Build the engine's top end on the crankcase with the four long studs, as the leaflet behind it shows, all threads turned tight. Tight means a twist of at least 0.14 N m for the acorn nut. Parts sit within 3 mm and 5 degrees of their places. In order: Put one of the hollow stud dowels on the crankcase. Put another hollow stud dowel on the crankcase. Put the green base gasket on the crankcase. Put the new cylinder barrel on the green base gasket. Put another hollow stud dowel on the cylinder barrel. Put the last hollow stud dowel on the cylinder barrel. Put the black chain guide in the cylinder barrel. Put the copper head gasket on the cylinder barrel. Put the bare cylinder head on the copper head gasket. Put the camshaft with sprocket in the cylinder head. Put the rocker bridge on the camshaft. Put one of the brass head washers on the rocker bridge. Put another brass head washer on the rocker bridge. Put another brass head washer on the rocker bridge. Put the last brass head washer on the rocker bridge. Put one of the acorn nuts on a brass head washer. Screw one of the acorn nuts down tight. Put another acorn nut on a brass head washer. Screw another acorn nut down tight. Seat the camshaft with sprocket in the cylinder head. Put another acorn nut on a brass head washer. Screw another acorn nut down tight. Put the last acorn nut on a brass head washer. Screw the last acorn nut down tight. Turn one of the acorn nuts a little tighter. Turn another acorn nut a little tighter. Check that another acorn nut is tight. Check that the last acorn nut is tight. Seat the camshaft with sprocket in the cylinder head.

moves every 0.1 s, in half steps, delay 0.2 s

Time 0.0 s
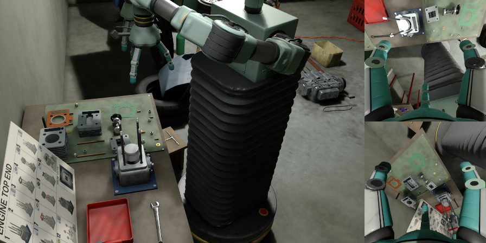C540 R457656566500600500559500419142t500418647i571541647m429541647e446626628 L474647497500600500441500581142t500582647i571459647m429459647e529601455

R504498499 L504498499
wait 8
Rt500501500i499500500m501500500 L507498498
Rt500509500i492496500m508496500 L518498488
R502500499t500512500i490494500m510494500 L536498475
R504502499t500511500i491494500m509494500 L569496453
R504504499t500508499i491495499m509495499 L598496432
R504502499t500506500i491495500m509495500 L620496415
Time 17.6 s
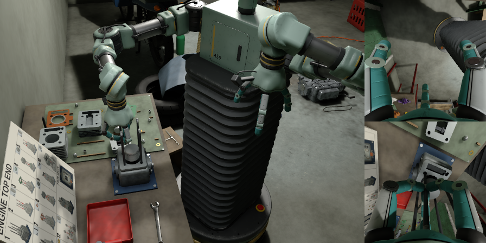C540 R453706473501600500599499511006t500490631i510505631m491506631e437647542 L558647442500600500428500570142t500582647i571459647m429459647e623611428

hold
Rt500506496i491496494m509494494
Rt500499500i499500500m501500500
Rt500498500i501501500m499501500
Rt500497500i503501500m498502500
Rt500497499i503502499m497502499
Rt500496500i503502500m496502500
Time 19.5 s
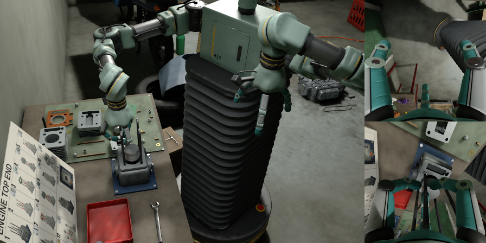C540 R453705473501600500599499511019t500482632i515509632m485509633e437647542 L558647441500600500428500570142t500582647i571459647m429459647e623611428

R487390509
R471396519501506503500e496438513
R436444536500524500500
R409500552500546500500
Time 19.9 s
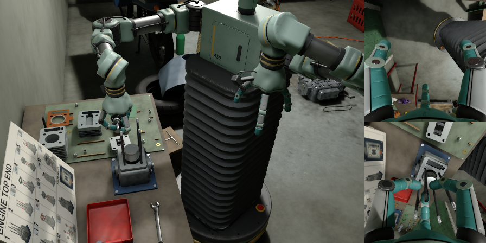C540 R453691473501600500599499511019t500482632i515509632m485509633e436637542 L558647441500600500428500570142t500582647i571459647m429459647e623611428

R392546559500566500500
R392568559500576500500
R401584554500584500500
R411594551500588500500
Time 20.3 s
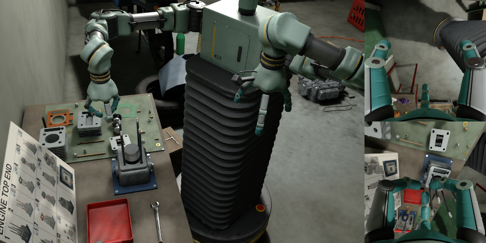C540 R438687481500600500599500487020t500482632i515509632m484509633e432636551 L558647442500600500428500570142t500582647i571459647m429459647e622611428

R423604545502588501500
R433612539501584503500
R446616529501576503500
R460616523499566502500
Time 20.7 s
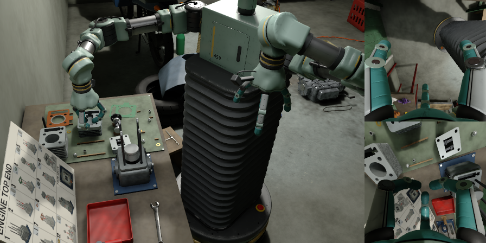C540 R421704490501600500578499438019t500482632i515509632m484509633e429648560 L558647442500600500428500570142t500582647i571459647m429459647e623611428

R477602516499548502500
R489584510499532502500
R496556505
R499536502
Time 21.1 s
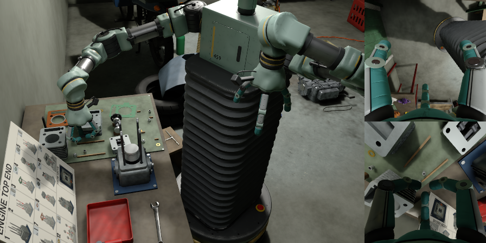C540 R413725494500600500545500411019t500482632i515509632m484509633e431662562 L558647442500600500428500570142t500582647i571459647m429459647e623611428

R502518501
R502508501500500500500
hold
R501498503
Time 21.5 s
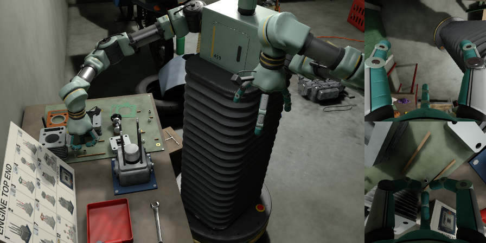C540 R412734494500600500539500408019t500482632i515509632m484509633e433667562 L558647442500600500428500570142t500582647i571459647m429459647e623611428

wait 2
R503510504498504499500
R504522502498506499500
R504530502500506500500
R502526501499504502500
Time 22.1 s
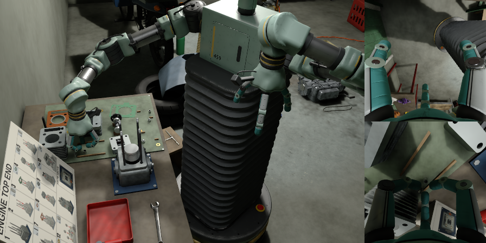C540 R412735494500600500538500408019t500482632i515509632m484509633e433668561 L558647442500600500428500570142t500582647i571459647m429459647e623611428

R501522503
R501518503
hold
hold
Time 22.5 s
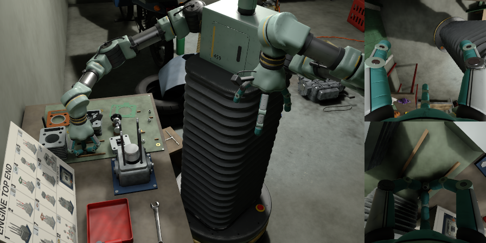C540 R412740494500600500535500406019t500482632i515509632m484509633e435671561 L558647442500600500428500570142t500582647i571459647m429459647e623611428

R501498503
hold
R501498503
Rt500504500i497498500m504498500
Rt500505500i496498500m505498500
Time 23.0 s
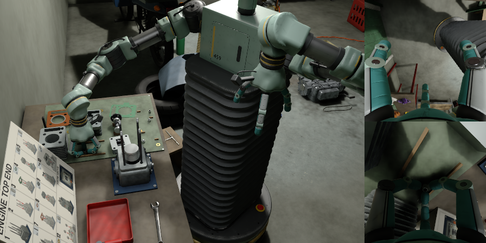C540 R412742494500600500535500406019t500482632i515509632m484509633e435672561 L558647442500600500428500570142t500582647i571459647m429459647e623611428

Rt500505500i496498500m505498500
Rt500504500i496498500m505497499
Rt500504500i496497500m505497499
Rt500499500i498499500m500499500
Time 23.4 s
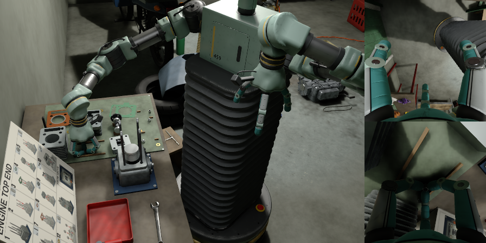C540 R412742494500600500535500406010t500487632i512507632m489507633e435672561 L558647442500600500428500570142t500582647i571459647m429459647e623611428

Rt500504497i493496495m507496495
Rt500510492i487492488m513492488
Rt500514489i483490483m519490483
Rt500513490i484491485m517491484
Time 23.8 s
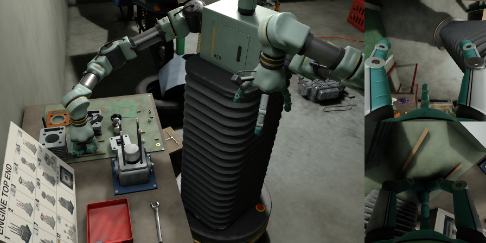C540 R412742494500600500535500406007t500488632i510506632m491505633e435672561 L558647442500600500428500570142t500582647i571459647m429459647e623611428

Rm517491485
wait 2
R501482503
R502462501500498500500
R502424496500486500500
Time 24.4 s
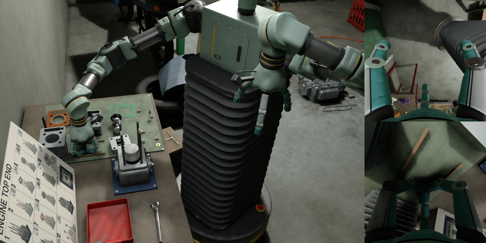C540 R412742494500600500535500406006t500489631i510506631m491505632e435672561 L558647442500600500428500570142t500582647i571459647m429459647e623611428

R508394488500468500500
R516372476500446500500
R526364464501428498500
R537364451501412498500
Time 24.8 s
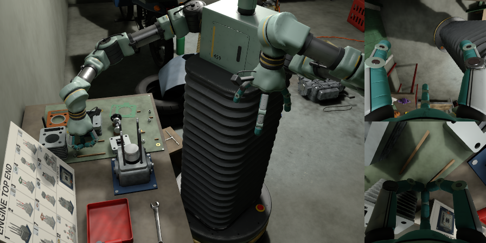C540 R412731493500600500543500410006t500489631i510506631m491505632e432666561 L558647442500600500428500570142t500582647i571459647m429459647e623611428

R549370439501404498500
R562380432501396498500
R573388431500394500500
R588400432500392500500
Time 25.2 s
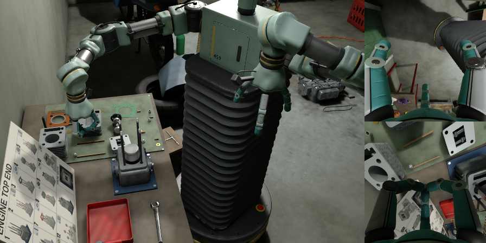C540 R418707485500600500582500442006t500489631i510506631m491505632e431649555 L558647442500600500428500570142t500582647i571459647m429459647e623611428

R600410435500392500500
R613424441501394498500e544448428
R623434448499398497500
R632450461499408497500
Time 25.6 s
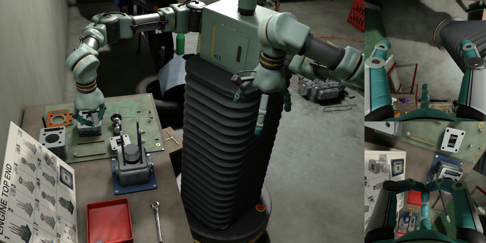C540 R434688472500600501600500506006t500489631i510506631m491505632e437634542 L558647442500600500428500570142t500582647i571459647m429459647e623611428

R630466474499420497500
R616484489499442497500
R596500499499460497500
R562510505
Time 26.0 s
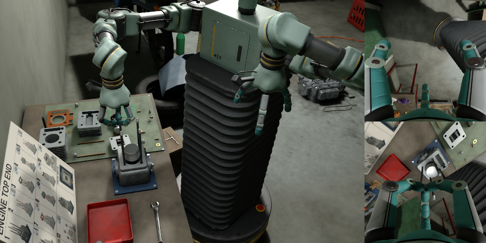C540 R457679463501600501579499561006t500489631i510506631m491505632e444626532 L558647441500600500428500570142t500582647i571459647m429459647e623611428

R533516505500492500500
R512514503
R503510504
hold
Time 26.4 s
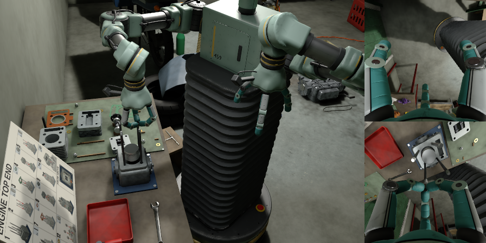C540 R470680463501600501567498574006t500489631i510506631m491505632e446627529 L558647442500600500428500570142t500582647i571459647m429459647e623610427

hold
hold
hold
hold
hold
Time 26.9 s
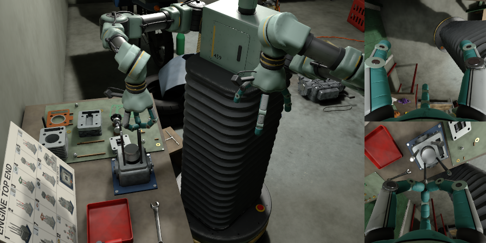C540 R470681463501600501567498574006t500489631i510506631m491505632e446628528 L558647442500600500428500570142t500582647i571459647m429459647e623611428

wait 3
R501498503
R503502504
R503506504
R502506505
R500506504500494500500
R500504504498484499500
R501504503498474499500
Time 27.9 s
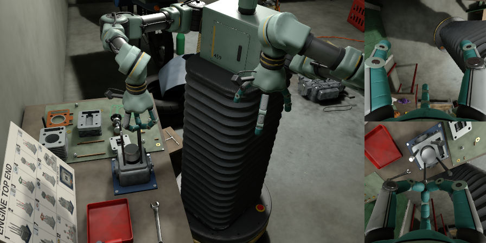C540 R471682463501600501567498574006t500489631i510506631m491505632e446629528 L558647441500600500428500570142t500582647i571459647m429459647e623611428

R499504502500466500500
R499504502500460500500
R499504502500456500500
R499504502500456500500
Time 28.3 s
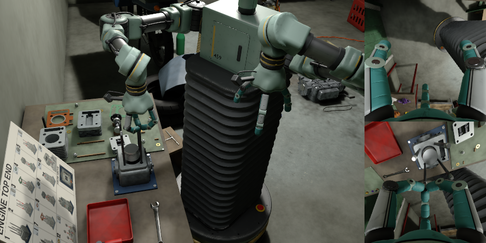C540 R471684463501600501556498583006t500489631i510506631m491505632e446629529 L558647442500600500428500570142t500582647i571459647m429459647e623611428

R499506502500456500500i484489486
R501508503500456500500
R501508503498456499500
R501508503498460499500
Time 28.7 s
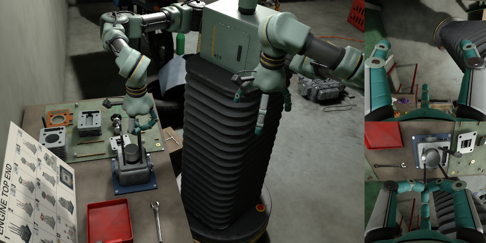C540 R471685463501600502531498595006t500489631i510506632m491505632e446628528 L558647442500600500428500570142t500582647i571459647m429459647e623611428

R498508504500466500500
R499506502499476502500
R501502503
hold
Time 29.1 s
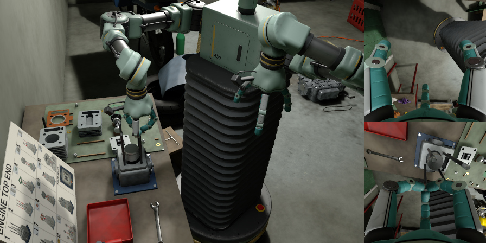C540 R471687463500600502506498600006t500489631i510506632m491505632e446628528 L558647442500600500428500570142t500582647i571459647m429459647e623611428

hold
R500512504
R500526504
R500548504
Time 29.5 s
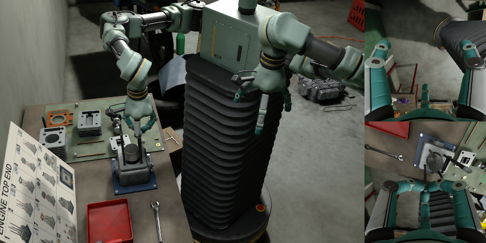C540 R471687463500600501500499600006t500489631i510506632m491505632e446627528 L558647442500600500428500570142t500582647i571459647m429459647e623611428

R500566504
R500568504e499558493
R500562504e501554494
R501542503500500500500e503534495
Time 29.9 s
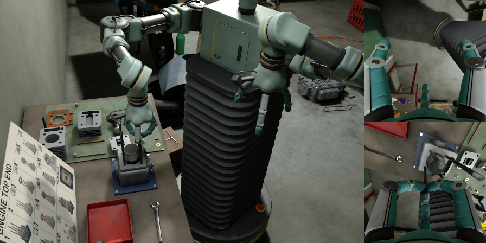C540 R471695463500600501500499600006t500489631i510506632m491505632e446632528 L558647441500600500428500570142t500582647i571459647m429459647e623611428

R501528503e504522495
R501512503
R501504503
R500502504
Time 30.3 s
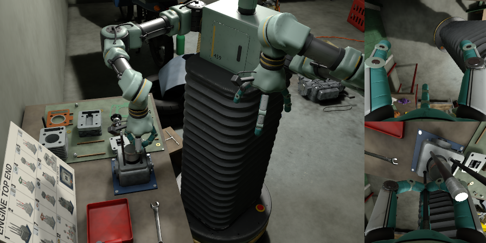C540 R471705463500600502500498600006t500489631i510506632m491505632e446640528 L558647441500600500428500570142t500582647i571459647m429459647e623611428

hold
Ri483489485m516490486
hold
hold
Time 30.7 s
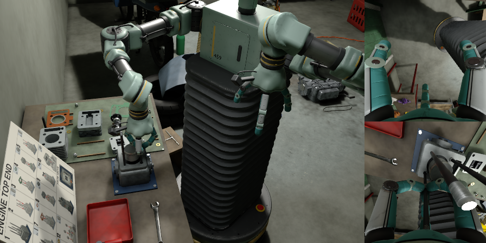C540 R471706463500600502500498600006t500489631i510505632m491505632e446640528 L558647442500600500428500570142t500582647i571459647m429459647e623611428

Rt500506496i491494493m509495494
Rt500500499i499500500m501500500
Rt500498500i501501500m499501500
Rt500497500i502502500m498501500
Rt500496500i503502500m497502500
Rt500495500i504502500m495503500
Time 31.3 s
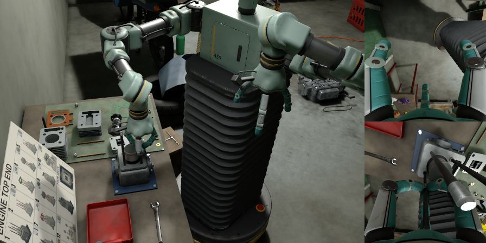C540 R471706463500600502500498600009t500488632i511506632m490506633e446640528 L558647442500600500428500570142t500582647i571459647m429459647e623611428

Ri504502500
Rt500498501
hold
hold
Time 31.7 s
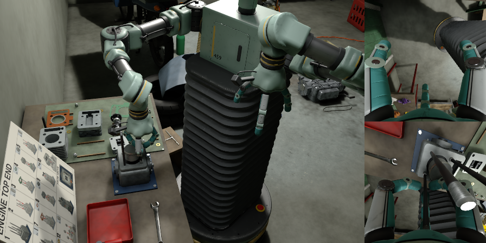C540 R471706463500600502500498600018t500483632i515509632m485508632e446640528 L558647442500600500428500570142t500582647i571459647m429459647e623611428

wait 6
R501482503t500492500i507504500m493504500
R501464503t500489500i509505500m491505500
R501428503498500499500
R499402506
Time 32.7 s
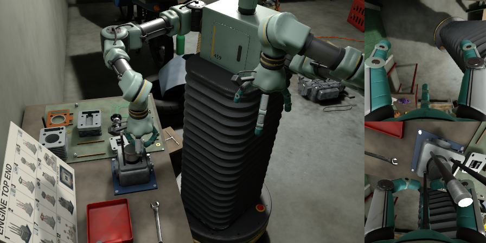C540 R471704463500600502500498600026t500479633i518511632m482510632e446640528 L558647441500600500428500570142t500582647i571459647m429459647e623611428

R490382517
R480386537498504499500
R461418572498508499500
R444460606498514499500
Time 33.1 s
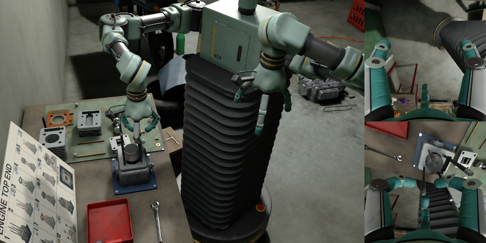C540 R470687464500600501500499600041t500471633i524514632m476514633e445630529 L558647441500600500428500570142t500582647i571459647m429459647e623611428

R438494628500520500500
R441510636500524500500
R449520638502526501500
R456528637502526501500e457536626
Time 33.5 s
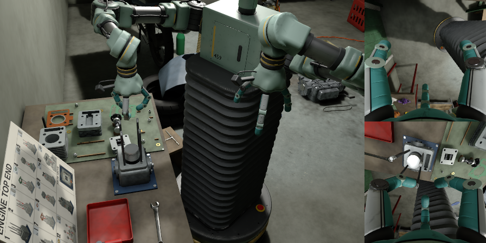C540 R460680483500600499510501599041t500471633i524514632m476514633e436624546 L558647442500600500428500570142t500582647i571459647m429459647e622611427

R463534637502526501500e466540630
R467540637501528498500e476542633
R472544637501530498500
R479548636501530498500
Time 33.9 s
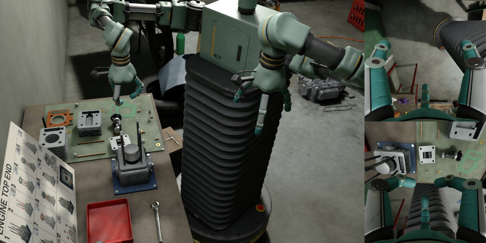C540 R452686508499600500526501596041t500471633i524514632m476514633e427629570 L558647442500600500428500570142t500582647i571459647m429459647e623611428

R484554634500530500500
R490560633502530501500
R495566631502528501500
R499572626502528501500
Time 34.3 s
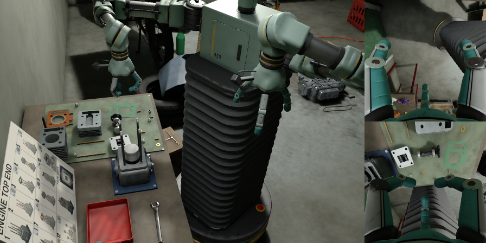C540 R448695532500600499544501590041t500471633i524514632m476514633e426636596 L558647442500600500428500570142t500582647i571459647m429459647e623610427

R504580622500526500500
R508586613500526500500
R511594601500522500500
R513600584500520500500
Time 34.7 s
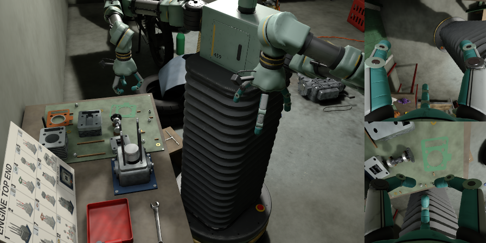C540 R447709555500600500559500580041t500471633i524514632m476514633e433642621 L558646442500600500428500570142t500582647i571459647m429459647e623610427

R510594558500514500500
R507582537500510500500
R505560518
R505540507
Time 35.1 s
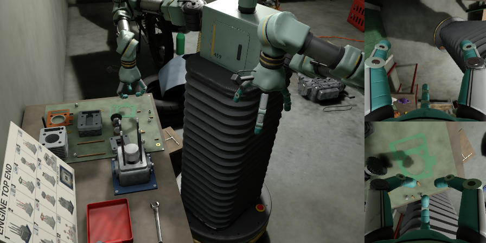C540 R449727569500600500568500573041t500471633i524514632m476514633e440646635 L558646442500600500428500570142t500582647i571459647m429459647e623610427

R504520502
R502508501
hold
hold
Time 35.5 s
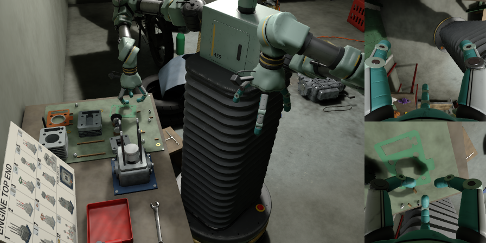C540 R450735570500600500569500572041t500471633i524514632m476514633e440648635 L558647442500600500428500570142t500582647i571459647m429459647e622610427

hold
hold
hold
R503496499
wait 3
R503510499
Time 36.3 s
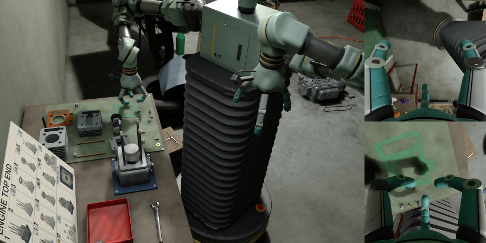C540 R450735570500600500569500572041t500471633i524514632m476514633e440648635 L558646442500600500428500570142t500582647i571459647m429459647e623610427

R503524499
R504536500502500501500
R503538499
R504532502
R502520501
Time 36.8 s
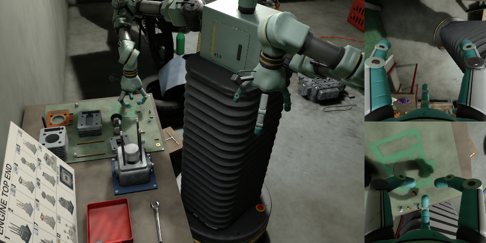C540 R450738570500600500569500572041t500471633i524514632m476514633e440650633 L558646442500600500428500570142t500582647i571459647m429459647e623610427

R502508501
hold
hold
Rt500506500i497498500m503498500
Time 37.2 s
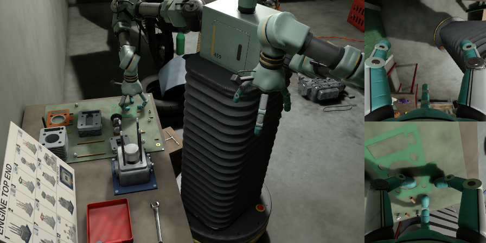C540 R450743570500600501569500572041t500471633i524514632m476514632e439652631 L558646442500600500428500570142t500582647i571459647m429459647e623610427

R502500501i496498500m504498500
Rm504498500
Rt500503500i496498500m504498500
R502498501t500502500i496498500m504498500
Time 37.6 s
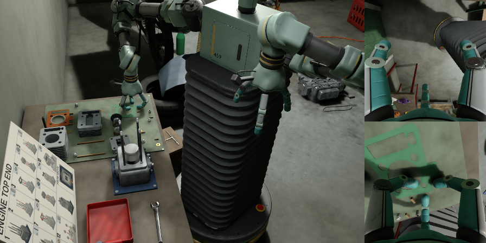C540 R450743570500600500569500572033t500476632i522513632m478512632e439652631 L558646442500600500428500570142t500582647i571459647m429459647e623610427

Rt500502500i496498500m504498500
Rt500503500i496498500m504498500
Rt500499500i500499500m500499500
Rt500501499i497498498m503498498
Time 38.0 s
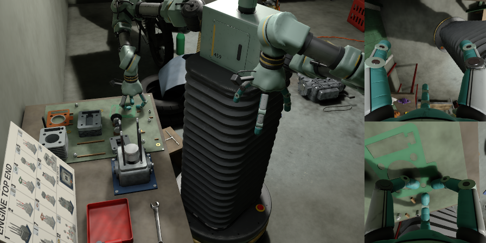C540 R450743570500600500569500572027t500478632i518511633m482511632e439652631 L558646442500600500428500570142t500582647i571459647m429459647e623610427

Rt500503497i494497496m506497496
Rt500505497i493496495m507496495
R501500503i494496496m506496496
hold
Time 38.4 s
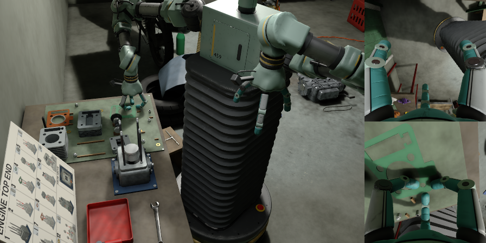C540 R450743570500600500569500572026t500478632i518510632m483511632e439652631 L558646442500600500428500570142t500582647i571459647m429459647e623610427

hold
R502500501m506495496
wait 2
R502484501
R501464498
R503430488500506500500
R507404472500514500500
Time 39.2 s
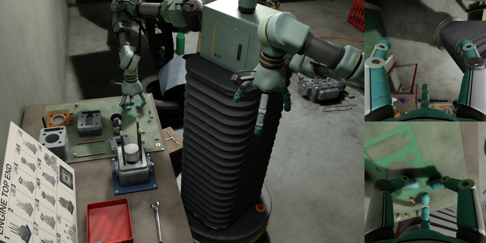C540 R450743570500600501569500572026t500478632i518510632m483510632e439652631 L558647442500600500428500570142t500582647i571459647m429459647e623610427

R512388448500524500500
R517388428500530500500
R520396412500536500500
R521402401500540500500
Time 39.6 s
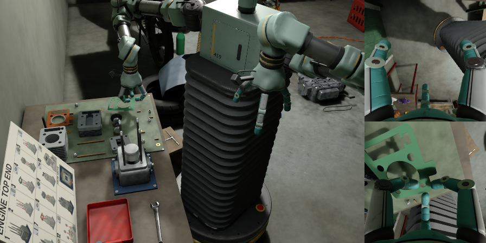C540 R451728565500600500575500567026t500478632i518510632m483510632e438648631 L558646442500600500428500570142t500582647i571459647m429459647e623610427

R522410395500544500500e453484375
R524416390500546500500e459484365
R525422388500548500500e468480358
R527426384500548500500e477484358
